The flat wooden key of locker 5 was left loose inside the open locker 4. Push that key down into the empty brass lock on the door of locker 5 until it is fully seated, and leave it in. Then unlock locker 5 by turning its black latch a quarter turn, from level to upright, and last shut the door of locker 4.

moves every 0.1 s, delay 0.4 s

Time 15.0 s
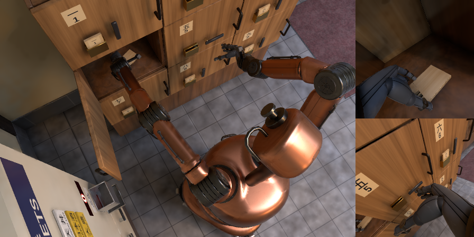C572 R538811421412543518537541583081t513490603i518589604m503590605r489590602e615731355 L431860437519597517564500424041t512501606i513432605m505462553r491464548e474794346

L502499495496515510500
L503499496496515510500
L503500496496515511500
L502500496497515511500
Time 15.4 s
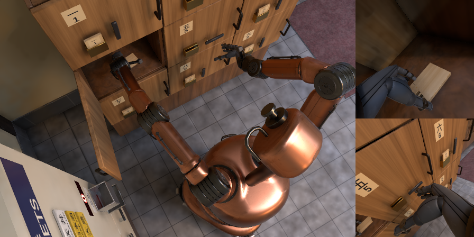C572 R538811421412543518537541583081t513490603i518589604m503590605r489590602e615731355 L431860434508600504546500411041t512501606i513433605m505462553r491464548e473794345

L503500496498515511500
L502500496499515511500
L502501497499514511500
L502502497499514510500t499481501r500499499
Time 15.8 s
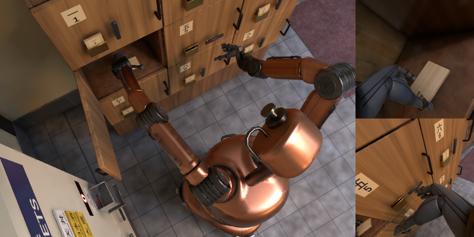C572 R538811421412543518537541583081t513490603i518589604m503590605r489590602e615731355 L432860432492600498524500403041t512501606i513433605m505462553r491464548e472791344

L502501498500514510500
L501502498501512509500
L501502499501510507500
L501501499501507505500
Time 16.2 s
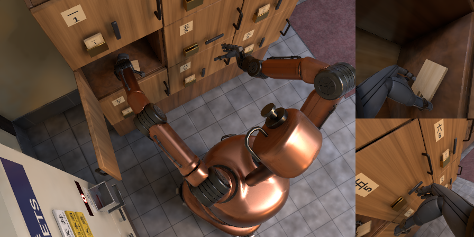C572 R538811421412543518537541583081t513490603i518589604m503590605r489590602e615731355 L432860431475597499502500400041t512501606i513433605m505462553r491464547e471787341

hold
hold
hold
Lt500486501i501515498
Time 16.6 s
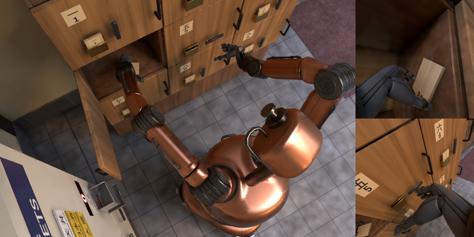C572 R538811421412543518537541583081t513490603i518589604m503590605r489590602e615731355 L432861430464593505485500401041t511501605i513433605m505462553r491463547e469786339

Lt500495501i500505500
L500500500t500501500i500499500
Lt500503500i500497500
L500500500t500503499i500495500
Lt501505499i501483500m500501504r500501504
Lt501505499i500486500m500500505r500503505
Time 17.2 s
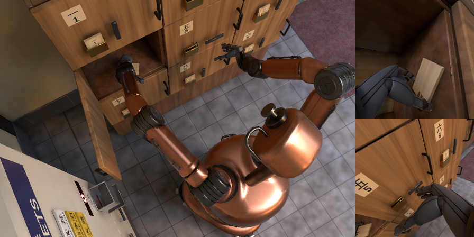C572 R538811421412543518537541583081t513490603i518589604m503590605r489590602e615731355 L432861430463593506484500401042t511502605i513433605m505462553r491463547e469785338

Lt501502499i500492499m500500505r500502506
Lt501498501m500500505r500501505
Lt500496501m500500504
Lm500501504r500500502
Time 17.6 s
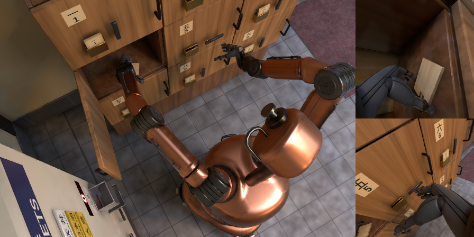C572 R538811421412543518537541583081t513490603i518589604m503590605r489590602e615731355 L432861430463593506484500401053t512507604i513420606m505463554r491464549e469786338

hold
Lr500500501
hold
Ri499500500m500494500r500499500
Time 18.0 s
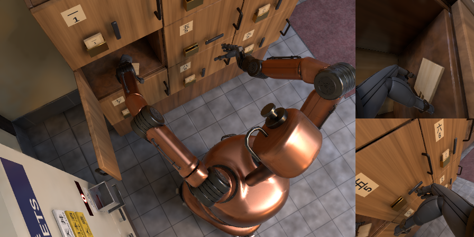C572 R538811421412543518537541583081t513490603i518589604m503590605r489590602e615731355 L432861430463593506484500401051t512505605i513420606m505463561r491466555e469786338

Ri497500500m500472495r500483501
Ri496500500m501453477r501456489
Ri496500500m502457464r502447464
Rm502476467r502464455
Rm501492481r501487466
hold
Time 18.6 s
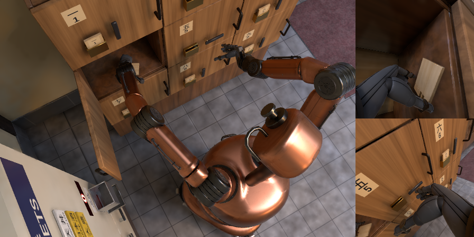C572 R538811421412543518537541583078t513490603i516589604m503571603r490579603e615731355 L432861430463593506484500401050t512504605i513420606m505464562r491466555e469786338

Rm500499495r500500495
Rt500501500i500499500m500500496 L500498500
L500489500
L500478499
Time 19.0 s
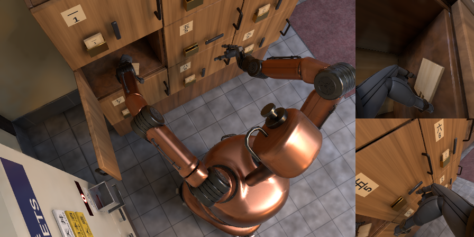C572 R538811421412543518537541583061t513490603i513589604m505537567r491533559e615731355 L432861430463593506484500401050t512504605i513420606m505464562r491466555e469786338

L500473494501497498500t500501500
L500472487502495496500
L500469478503492493500
L499466471504489490500
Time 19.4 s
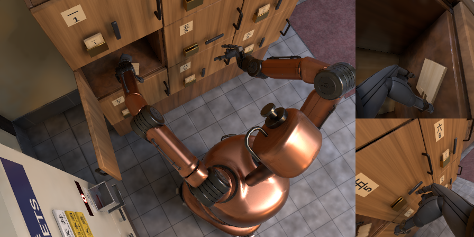C572 R538811421412543518537541583059t513491603i513588604m505536562r491533556e615731355 L432858430463593506484500401050t512504605i513420606m505464562r491466555e469785338

L499462468505486488500
L498460467504486488500
L498458467504486489500
L498458468504486489500t500497500i500500499
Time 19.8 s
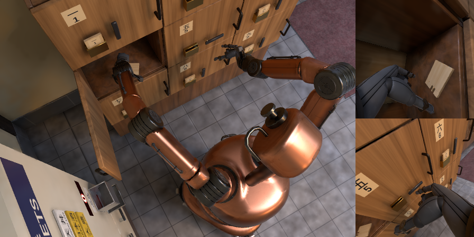C572 R538811421412543518537541583059t513491603i513588604m505536562r491533556e615731355 L432847425468595506491504400051t512505605i513420606m505464562r491466555e469773332

L498458468504485489500i500500499
R498500499 L498458469505485489500t500497500i500499499
R486505497502499498500 L497458469506485490500t500497499
R471511493504498496500 L497459469506486491500t500497499i500497498
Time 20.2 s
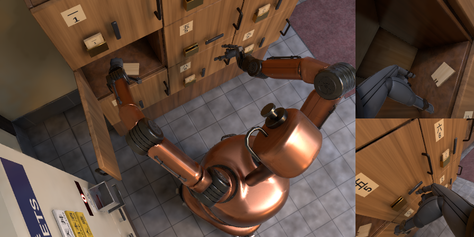C572 R538811421412543518537541583059t513491603i513588604m505536562r491533556e615731355 L432828409485598509516511402051t512505605i513419606m505464562r491466555e470757318

R459516490505497493500 L496461470506486491500t500497500
R453518488505497492500 L496461471507485491500t500495500i500492498
R451519487505497492500 L496462470508485491500t500495500
R450519488505497491500 L495464470509486492500
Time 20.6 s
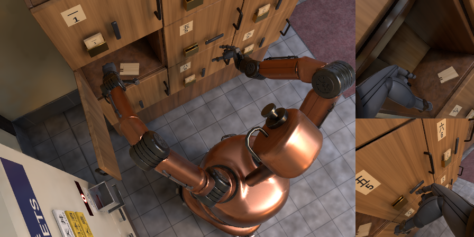C572 R536811420412544518537540584059t513491603i513588604m505536562r491533556e613731356 L431812397496599514537515408046t512501605i513423607m505464562r491466555e475745304

R449519489505496491500 L493466471509486492500t500496500
R449519490505496491500 L492468472509486492500t500496500
R450520492504496491500 L492470473509486492500t500496500
R450520493504495491500 L490474473509487493500
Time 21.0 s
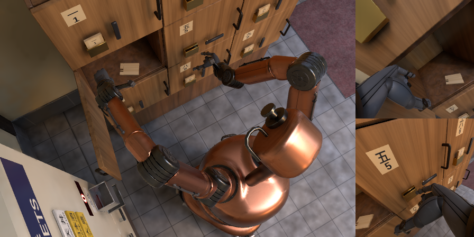C572 R517820415417552518537529588059t513491603i513588604m505536562r491533556e595734364 L430795384505597525559518421043t512496604i513418606m505464562r491466555e483737291

R450520496504494492500 L488478473510487493500t500497500
R449521499503494492500 L486481473510486492500
R450522506503493491500 L485485473510486492500t500498500
R452523512503492492500 L484489473510486492500t500498500
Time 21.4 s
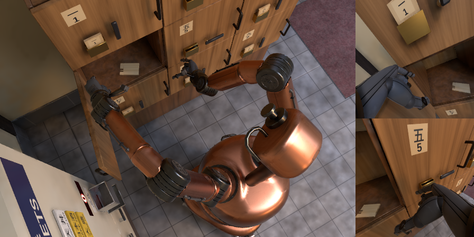C572 R493830410425564517535517592059t513490603i513588604m505536562r491533556e573741366 L427780371509590542578520440039t512491604i513416605m505464562r491466555e491732281

R457523521503491493500 L483493474509486492500t500498500
R460523527503490494500 L483496474509487492500t500498500
R464522530503489495500 L483498474509487492500t500498500
R468520529503489496500 L482500475509486492500
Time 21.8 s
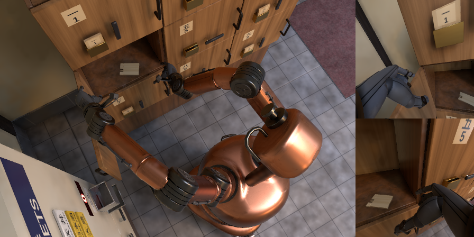C572 R471840411432572513527508596059t513490603i513588604m505536562r491533556e554753365 L420772360509581557590518461036t513489604i513416605m505464562r491466555e496730275

R475517525503490498500 L483502476509487492500t500503500i500499500
R482513520502492499500 L484502478508488493500t500497500i500506502m500500499r500500499
R491506512501496500500 L487502482507490494500t500499500i500503500m500499500r501500500
L491502486505493496500i500503500
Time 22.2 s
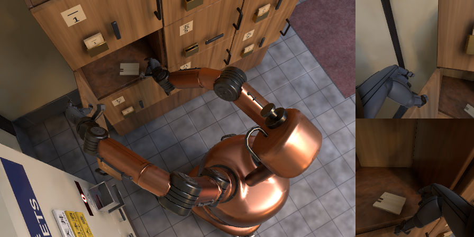C572 R454851421438578506512502599059t513490603i513588604m505536562r491533556e542771369 L413770349505572570598510482034t512487604i513416605m505464562r491466555e499730272

L495501492503496498500t500499500i500501499m500500501r500500501
Li500502499
Lt500499500i500503499
Lt500498500i500504500
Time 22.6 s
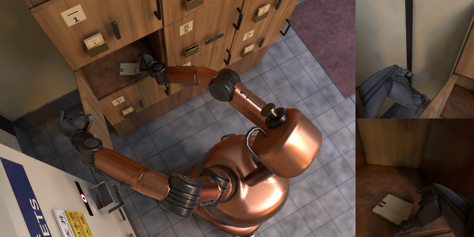C572 R448856428439579502503500600059t513490603i513588604m505536562r491533556e539785374 L406771341500563578600501499031t512486604i513420606m505463562r492466555e499730271

Lt500498500i500506500
Lt500498500i500506500
Lt500497500i500505500
Li500506500
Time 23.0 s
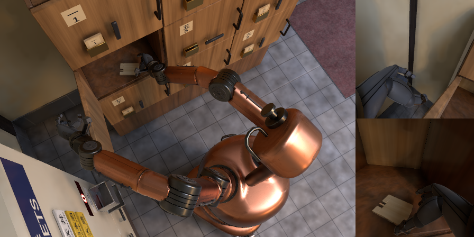C572 R448855428439579502503500600059t513490603i513588604m505536562r491533556e539785374 L405772339499561579600500502029t512485604i513423605m505463563r492466556e499730270

Lt500501500i500506500
Lt500503500i500505500
Li500505500
Li500505500
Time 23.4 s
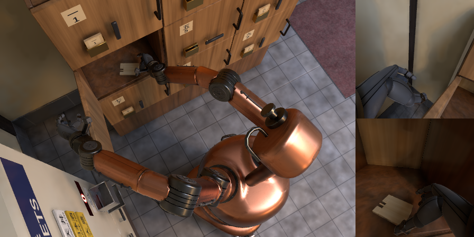C572 R448855428438579502503500600059t513490603i513588604m505536562r491533556e539785374 L405772339499561579600500502023t512482604i513430605m505464563r492466556e499730270

Li500505500
Li499504500
Li499504500
Li500505500
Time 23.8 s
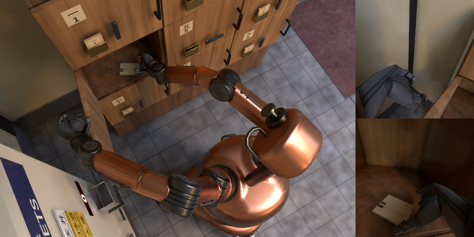C572 R448855428438579502503500600059t513490603i513588604m505536562r491533556e539785374 L405772339499561579600500502022t512484604i513436605m505464563r492466556e499730270

Li500505500
Li500505500
Li500505500
Li500505500
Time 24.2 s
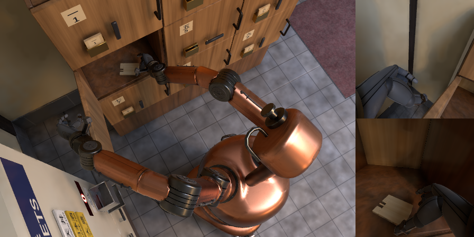C572 R448855428438579502503500600059t513490603i513588604m505536562r491533556e539785374 L405772339499561579600500502020t512485604i512441605m505464563r492466556e499730270

Li500505500
Li501505500
Li501506500
Li501506500
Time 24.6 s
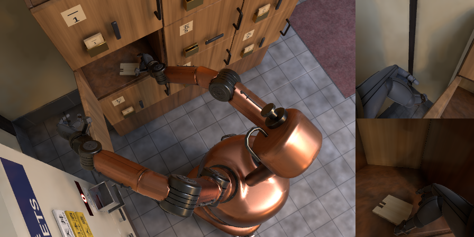C572 R448855428438579502503500600059t513490603i513588604m505536562r491533556e539785374 L405772339499561579600500502017t512485604i513447605m505464563r492466556e499730270

Li500506499
Lt501489499i501508497m500500499r500500499
Rt500501501i500499501 Lt500496500i500501500m500500499
R499505499500499500500t500505501i500496501 Lt500494500i500499500m500499500
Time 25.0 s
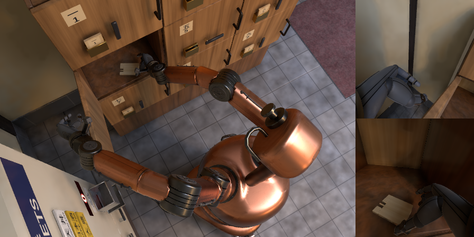C572 R448855428438579502503500600059t513490603i513588604m505536562r491533556e539785374 L405772339499561579600500502014t512485604i514453606m505464563r492466556e499730270

R497512497500498500500 Lt500495500m500500501
R496516497500497500500i500497501
R497515498 Lt500494500r500500501
R499512499 Lt500495500
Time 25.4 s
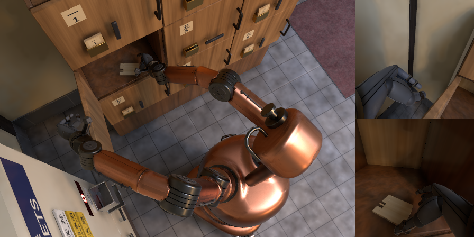C572 R448855428438579502503500600059t513491604i513588604m505536562r491533556e539785374 L405772339499561579600500502005t513479604i514459605m505464562r492466555e499730270

R500511500 Lt500495500
R500508500 Lt500495500
Lt500495500
Lt500495500i500499501
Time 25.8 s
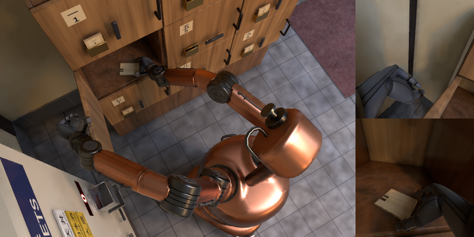C572 R446862427439579500500500600052t513496604i513584605m505536562r491533556e538789374 L405772339499561579600500502000t513473604i514458605m505464563r492466555e499730270

Rt499502501 Lt500495500i500498501
Rt499506500i499496500 Lt500496499i500503499m500500499r500500499
Lt501487495i502514494m500500498r500500498
Rt499500500i499495500 Lm500500497r500500497
